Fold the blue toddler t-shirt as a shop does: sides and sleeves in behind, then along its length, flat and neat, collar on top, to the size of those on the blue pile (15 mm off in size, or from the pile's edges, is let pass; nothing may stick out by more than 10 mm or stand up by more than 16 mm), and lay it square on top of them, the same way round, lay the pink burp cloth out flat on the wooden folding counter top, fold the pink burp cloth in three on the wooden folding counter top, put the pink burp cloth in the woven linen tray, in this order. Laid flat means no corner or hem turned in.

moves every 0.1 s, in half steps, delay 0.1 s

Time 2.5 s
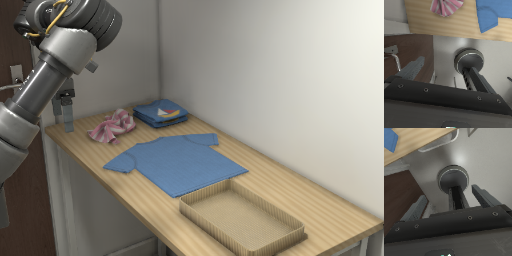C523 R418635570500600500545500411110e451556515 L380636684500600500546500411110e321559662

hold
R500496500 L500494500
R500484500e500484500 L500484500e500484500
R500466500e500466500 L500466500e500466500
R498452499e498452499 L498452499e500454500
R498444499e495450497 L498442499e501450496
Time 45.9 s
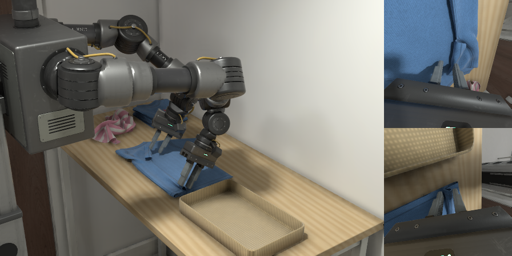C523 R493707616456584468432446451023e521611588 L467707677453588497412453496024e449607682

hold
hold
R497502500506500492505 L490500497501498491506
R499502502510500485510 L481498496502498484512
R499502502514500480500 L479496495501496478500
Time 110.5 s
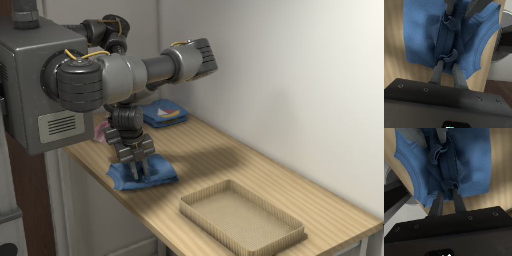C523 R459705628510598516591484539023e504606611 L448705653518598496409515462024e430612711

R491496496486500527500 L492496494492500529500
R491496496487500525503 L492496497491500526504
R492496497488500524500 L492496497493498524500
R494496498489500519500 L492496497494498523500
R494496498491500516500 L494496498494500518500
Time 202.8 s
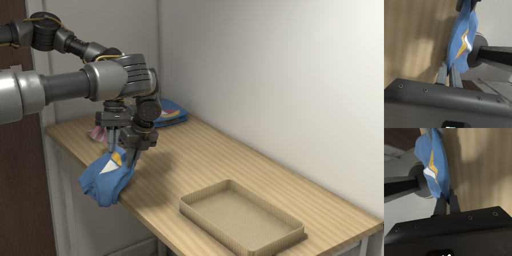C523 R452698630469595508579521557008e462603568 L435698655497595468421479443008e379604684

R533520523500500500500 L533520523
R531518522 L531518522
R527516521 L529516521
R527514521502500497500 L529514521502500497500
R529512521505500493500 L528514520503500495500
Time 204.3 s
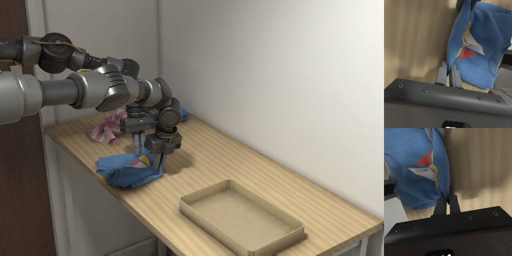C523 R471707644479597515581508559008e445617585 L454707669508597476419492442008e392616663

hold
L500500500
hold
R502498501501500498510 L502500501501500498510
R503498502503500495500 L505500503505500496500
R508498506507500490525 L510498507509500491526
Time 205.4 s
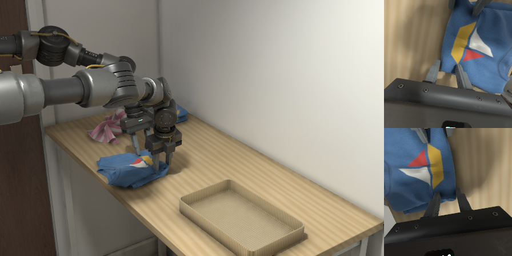C523 R475706647493597525580491559037e453612578 L458706672520597486419508442038e387613672

R518490516514502480500 L520490514513500482500
R517492514510502485500 L518492513512498486500
R518494513506500487503 L517494510511498488503
R519494511505500486500 L516494512511500488500
R513496509506500485500 L514494512510500490500
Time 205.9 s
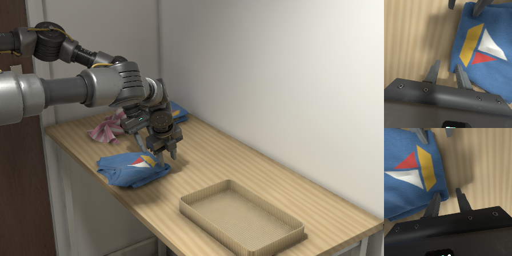C523 R480704650508594534578473556037e457610573 L463704675534594497422527443038e383611678

R510496507508502486500 L510494510511498491500
R505488503505502489500 L505490503510498493500
R498480499500502493500 L500480497508498496500e498478506
R492468494496502495500 L493468493504498501500e499466504
R487458491 L487458491503500502500
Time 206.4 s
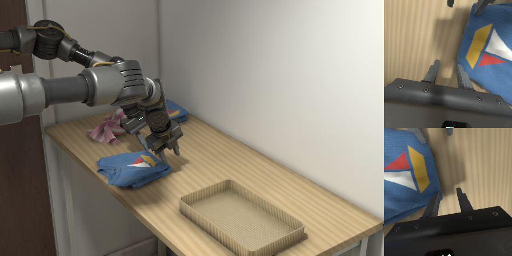C523 R482702652518591538575463554040e458608572 L465702677541591505425537445041e382609680

R485456490497502498500 L485456490503500502500
R487460491497502498500 L487462491503498502500
R490472493 L490472493503498502500
R495486497497500500500
L498496499
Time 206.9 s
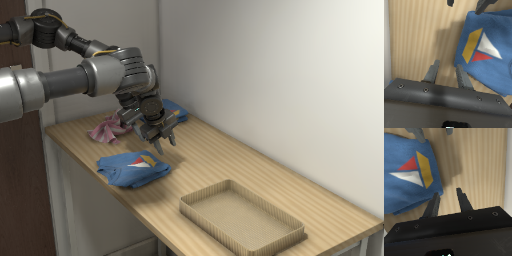C523 R479692650521591535575462554040e460600570 L462692675539592509425537446041e381601682

hold
L500500500
R501500496500502500500 L500500497499498502500
R500498483498512506500 L492500487495486504500
R500494466496522512497 L485498477490474507497
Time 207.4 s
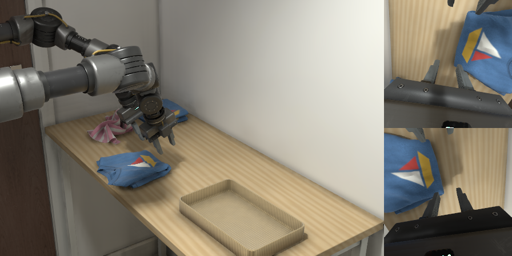C523 R479692649520592534575463554040e460600570 L462692675539592509425537445041e381600682

R499490450495528514500 L475498465487470508500
R500488438495528514500 L471496458486468510500
R499486433495528514500e527480455 L469496451486468510500e503502495
R500486427496528517500e526482452 L467496447486468510500e509496491
R498486423496528517500e529482442 L464498443486468510500
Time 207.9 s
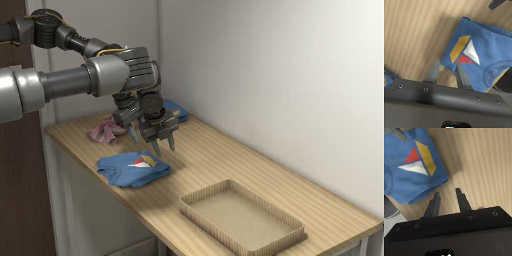C523 R479689637517595527589474536037e465597562 L456691666530595507440525424038e382601680

R497484422496528517500 L466496444486468510500
R496484423494528515500 L469498444487468511500
R495486428494530515500 L472496446487466511497
R493488437494528515500 L474498450486468510500
R492490443494528515500 L481500455486468510500
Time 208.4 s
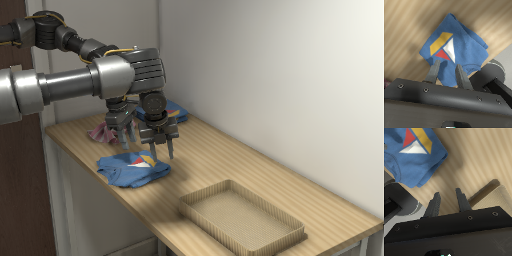C523 R478685617510598520598488513037e472594548 L448690651521598503463511408038e384602678

R491490450496526512500 L486504461490470507500
R491492454496524509497 L493506465495472507500
R491494457495524507500 L494508467497472508500
R490494459494524505500 L495512465497472508500
R487494459494524505500 L496516468498472506500e520504468
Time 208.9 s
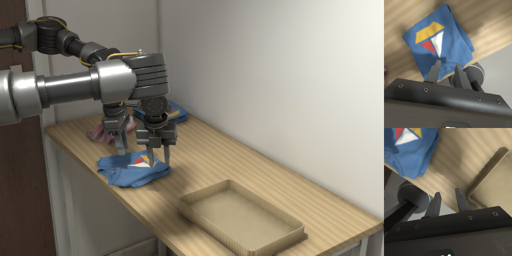C523 R476683604504599514599497490034e475593537 L445691641514599500489502401035e387605673

R488492462495524507500 L496520468498474506500e523496465
R487494464495524507500 L498520469498474506500e520498465
R487494464495524507500 L498522469498472506500e516512467
R487496466495522507500 L498522472497472508500e516522467
R488496469495524507500 L499522474497472508500
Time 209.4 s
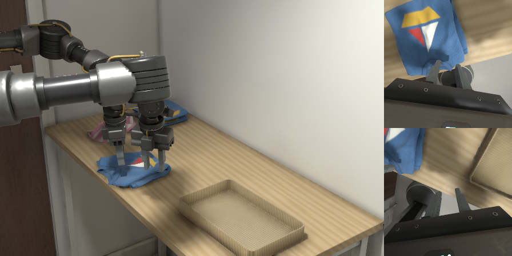C523 R473682594502600510595501469034e476592531 L444696633508600501513500401035e392607665

R490496473494524505500 L499520474498474506500
R490494476494524505500e502492487 L499518477498474506500
R492496477495524507500e500482490 L498516482498472506500
R491498481495522507500e498476496 L499512484498474506500
R495498489 L499506492499484504500
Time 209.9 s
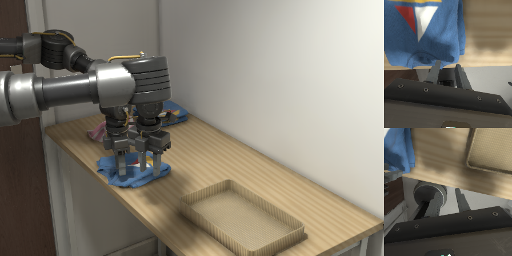C523 R470681587498600505586504449034e477591527 L444701627501600500537500407035e395612657

R498498496499504502500 L498502496
hold
hold
L500500500
L500504500
L500510500
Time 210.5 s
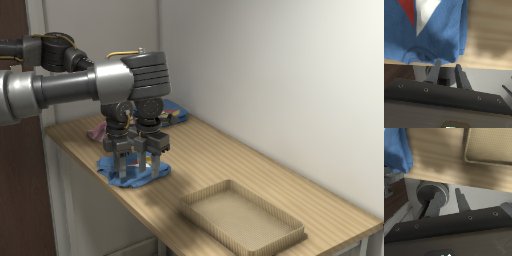C523 R470680586496600504583505444034e476589527 L443702625499600500544500410035e396613655

L498516499500498500500
L500520497500496500500
L500522497
L500524497500498500500
L500522497500498500500
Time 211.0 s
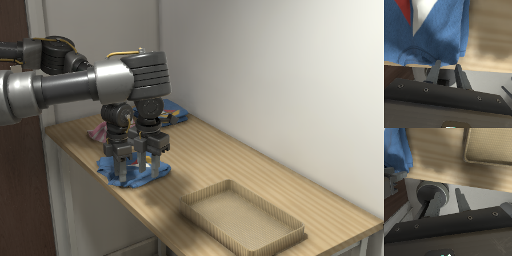C523 R470680586496600504583505444034e476589527 L443706625499600500545500411035e396616654

L501520498500496500500
L501512498500498500497
hold
L498500499
hold
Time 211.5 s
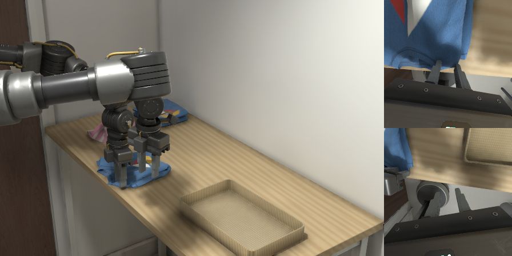C523 R470680586496600504583505444034e476589527 L444710625499600500547500412032e396619652

hold
hold
L500500500500500500503
hold
hold
L500500500500500500497
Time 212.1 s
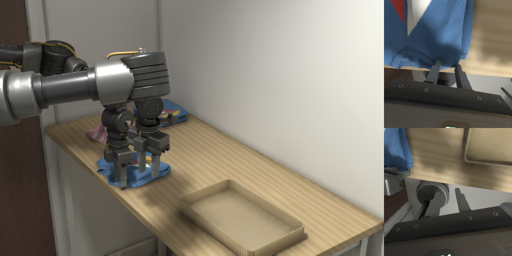C523 R470680586496600504583505444034e476589527 L444710625499600500546500411035e396619653

L500502500
L500504500
L498504499
L498504499
L500506500
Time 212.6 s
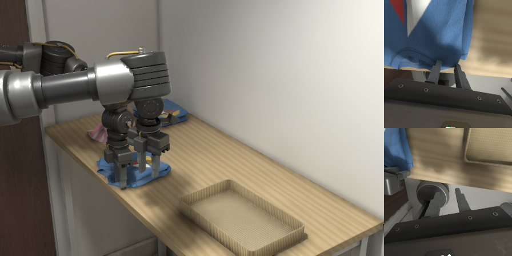C523 R470680586496600504583505444034e476589527 L444711625499600500547500411032e396619652

L500506500500500500503
hold
L500504500
hold
L499504502500500500497
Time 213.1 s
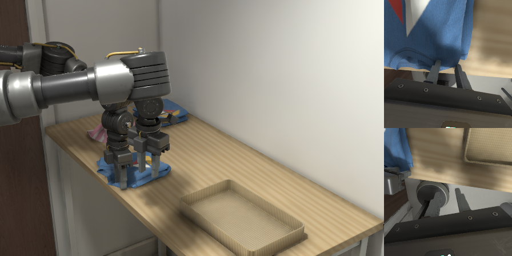C523 R470680586497600504583505444034e476589527 L444712624499600500546500411035e396620652

hold
hold
L499506502500500500495
hold
L500504500
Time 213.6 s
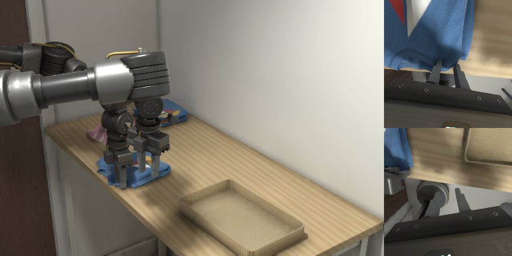C523 R470680586497600504583505444034e476589527 L443712625499600500546501411029e396620652

hold
L500504500498500499495
hold
L500506500
L500506500499500502500
L498504499499500502496
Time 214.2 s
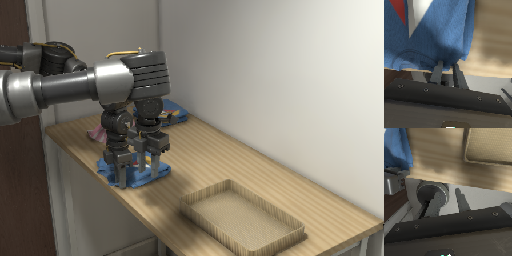C523 R470680586497600504583505444034e476589527 L444712625500600500547500411024e395620653

hold
hold
hold
L500506500500500500495
hold
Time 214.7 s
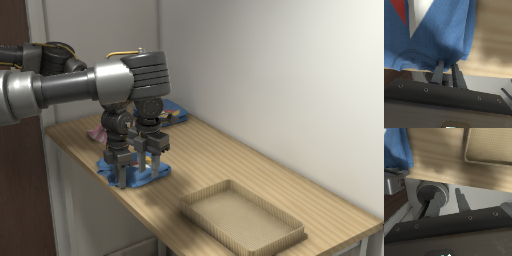C523 R470680586497600504583505444034e476589527 L443712625499600500547500412021e396620652

L501504498
hold
L500504500497500500495
hold
L500506500500500500500
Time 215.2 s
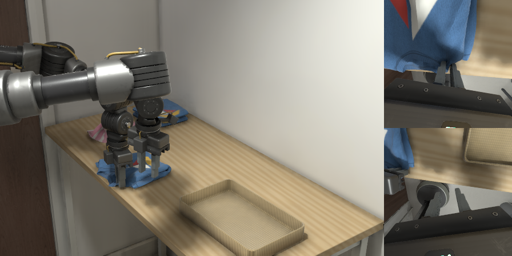C523 R470680586497600504583505444034e476589527 L443712625499600500547500412012e396620652

hold
L498504499500500500497
hold
hold
L500506500
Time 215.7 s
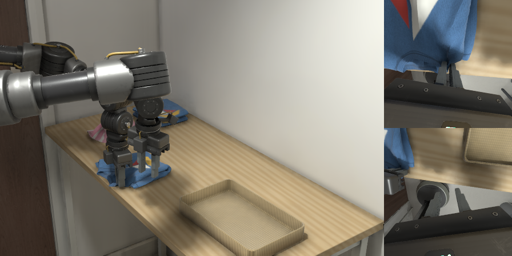C523 R470680586497600504583505444034e476589527 L443712625500600500547500412008e396620653

L500504500499500502497
hold
L501506498500500500503
hold
L500504500500500500495
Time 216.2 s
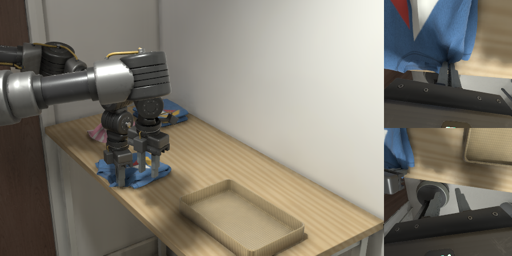C523 R470680586497600504583505444034e476589527 L443712625499600500547501412005e396620652

hold
hold
L500506500
hold
hold
L500504500
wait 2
L502490504498508499500
L503472510498514499500
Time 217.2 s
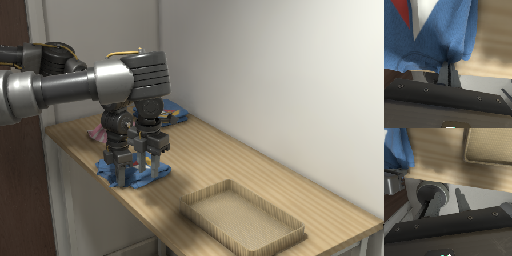C523 R470680586497600504583505444034e476589527 L443712625499600500547501412003e396620652

L505456513498516499500
L504446515500516500500e500452517
L503442520500516500500e504440515
L504444522500518500500e501440516
L505448528500524500500e497446518
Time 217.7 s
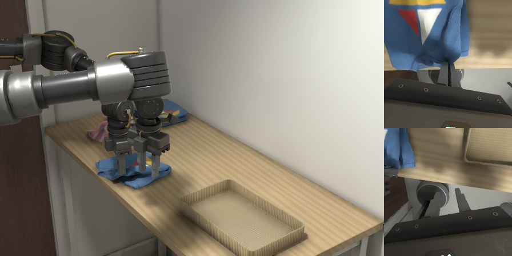C523 R470680586496600504583505444034e476589527 L444701628500600500535500406003e396611657

R498502503 L506452533499530502500e498442513
R493504517500504500500 L507454542499532502500
R487510535500506500500 L509454546500532500500
R481516551500508500500 L507458552500534500500
R476520561502508501500 L508462555500534500500
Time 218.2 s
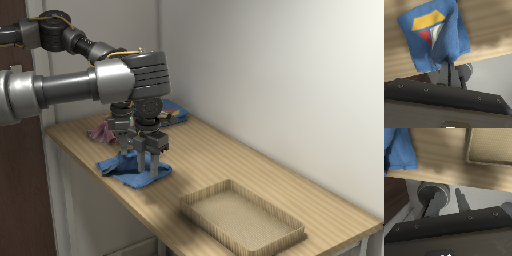C523 R469681589497600504582505443034e476590530 L446689637500600499510499401003e394597661

R474522568502508501500 L507472552500534500500
R474524568502506501500 L505482548500532500500
R474526565502506501500e481516565 L505490545501530498500
R473526559500506500500 L502496546504530498500
R473526552500506500500 L500500542505530496500
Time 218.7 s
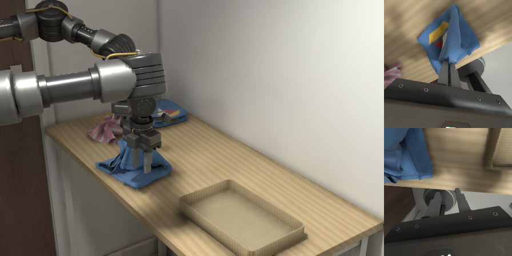C523 R462687605496600505578507438034e472595546 L448682650500600499482499402003e392591665

R475526549500506500500 L500500544503530495500
R476530544500506500500 L500500542503530495500
R477532543500506500500 L501500540505528496500
R478532541 L501500537505528496500
R481532538500504497500 L500500534505530496500
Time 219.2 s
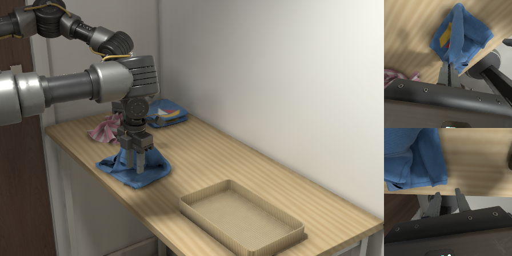C523 R456695618496600505574506433034e467601559 L448682661504600503456504410003e389589669

R485526531500504497500 L500500527503530495500
R487520525498506499500 L501498523502528497500
R492510514 L500498514501518498500
hold
hold
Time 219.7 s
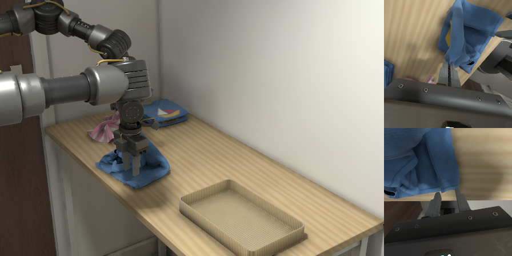C523 R452701625497600504572505430034e462606568 L448682668507600504437508423003e387587673

hold
hold
R500500500
hold
hold
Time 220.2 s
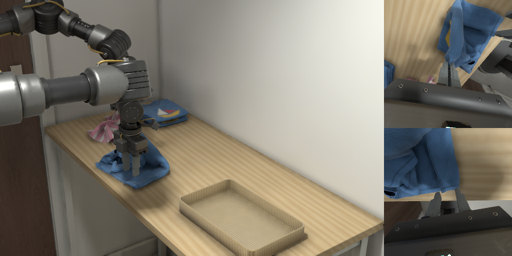C523 R452701625497600504572505430034e462606568 L448682668507600504437508423003e387587673

hold
hold
R501506498
R503514500
R506524499498500499500
R508528499497500498500
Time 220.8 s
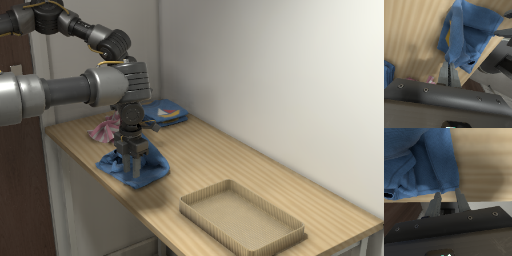C523 R452703625497600504572505430034e462607568 L448682668507600504437508423003e387587673

R508528499
R507528497497500498500
R505524496e490506510
R504518498e493506507
R503510500
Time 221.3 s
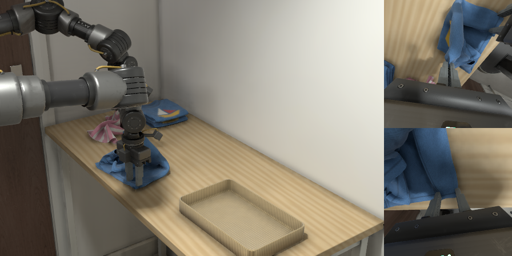C523 R454709625498600501572502430034e459611570 L448682668507600504437508423003e387587673

R500506500500500500497
hold
hold
hold
hold
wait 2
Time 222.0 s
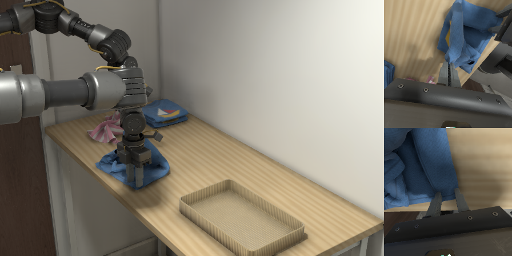C523 R455711625498600501572502430031e459612570 L448682667507600504437508423003e387587673

R500502500500500500503
R500504500
R498506499
R498506499
R500506500501500498497
R500506500
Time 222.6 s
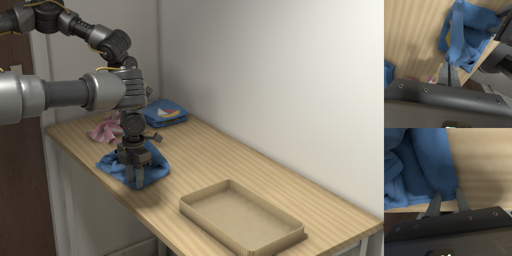C523 R455712625498600501572502430034e459613570 L448682668507600504437508423003e387587673

hold
R500504500
R500506500
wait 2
R501506498497500500497
hold
R500506500500500500500
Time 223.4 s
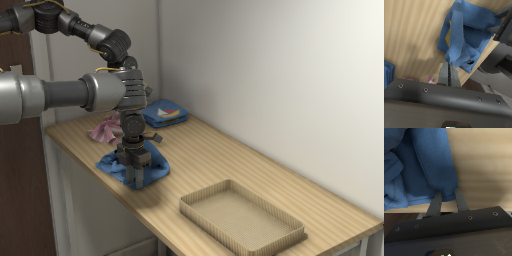C523 R455712625499600502572502430032e459613570 L448682667507600504437508423003e387587673

hold
R501506498500500500496
hold
R501506498498500499495
hold
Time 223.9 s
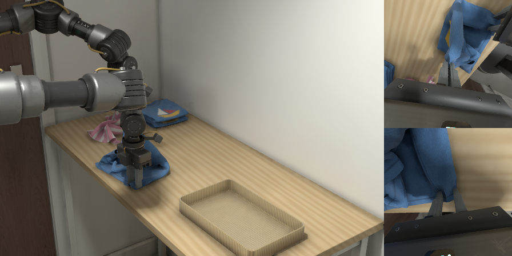C523 R455712625498600502572502431025e459613570 L448682667507600504437508423003e387587673

R500506497500500500495
hold
R501506498500500500495
hold
R501506498498500499496
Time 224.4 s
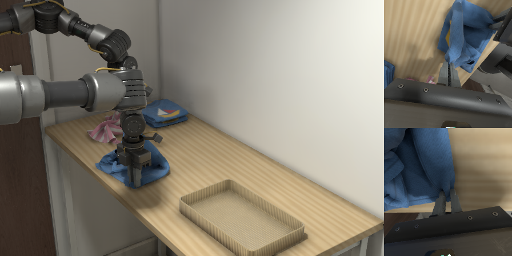C523 R454712625498600502572503431012e459613570 L448682667507600504437508423003e387587673

hold
R501506498500500500497
hold
hold
hold
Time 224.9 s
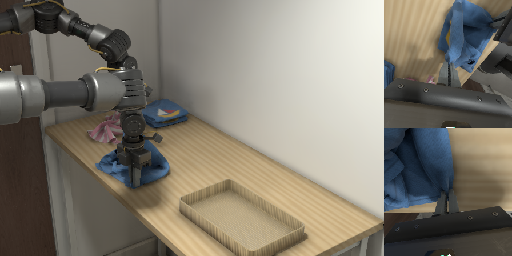C523 R455712625499600502572502431005e459613570 L448682667507600504437508423003e387587673

hold
R501506498498500499490
hold
hold
hold
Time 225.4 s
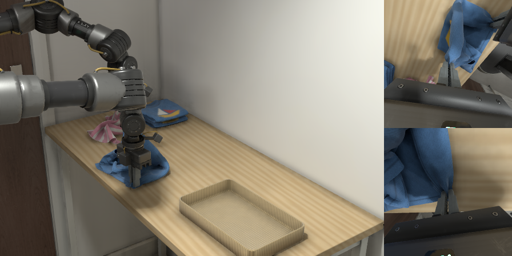C523 R455712625499600502572502431004e459613570 L448682667507600504437508423003e387587673

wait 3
R501498496500492500500 L493494503502504501500
R502488494500482500500 L487486505500508503500
R503478492498476499500 L480476508498510503500
R501470491498476499500 L475472507498510503500
R501464491498476499500 L470468508499510502500
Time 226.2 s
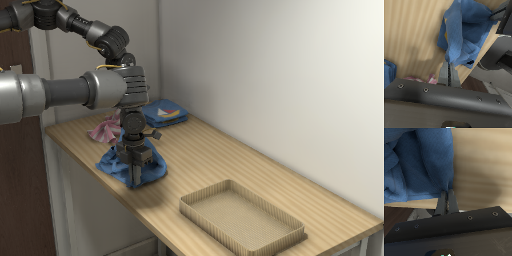C523 R455709624499600501580501440004e460611570 L445679669506600503433506426003e385584674

R503460490499476502500 L467466508499510502500
R504456488499476502500 L467464508498510503500
R504454488500476500500 L467462508498510503500
R502454487498476499500 L467462506499510504500
R503450485498476499500 L465460505499510504500
